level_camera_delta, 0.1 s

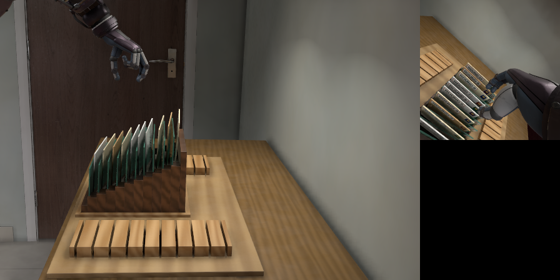R -195 186 1251, 0 100 0, 100 0 9, 40, tips 12 13 104, 20 66 105, 5 66 105, -9 33 56, -18 33 50. Base. Camera 521, 1 26 96, 100 -4 0

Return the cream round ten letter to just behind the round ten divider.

done
